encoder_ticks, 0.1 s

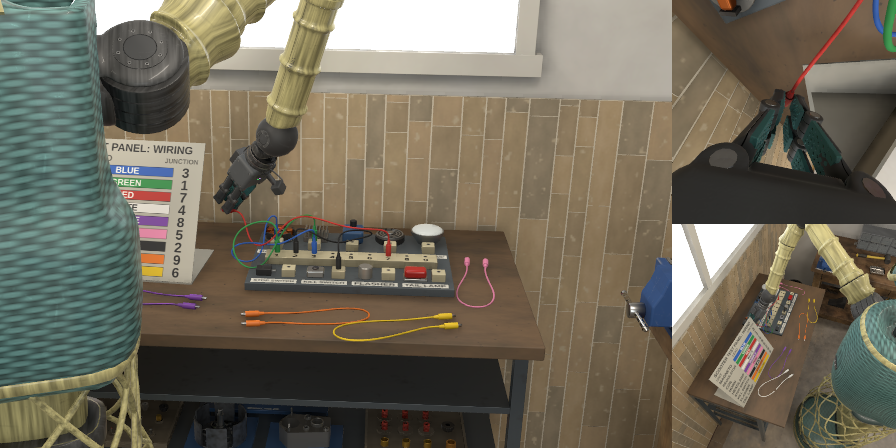R joints 130 41 -4 117 104 -19 -5, 672 -368 127, 50 43 -76, -69 72 -5, 10. Torso joints 845. Base. Camera -1227 -275 775, 92 -16 -35, -17 -99 2
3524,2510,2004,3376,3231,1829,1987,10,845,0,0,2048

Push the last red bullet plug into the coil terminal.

3555,2444,1958,3362,2996,1835,2179,0,844,0,0,2048
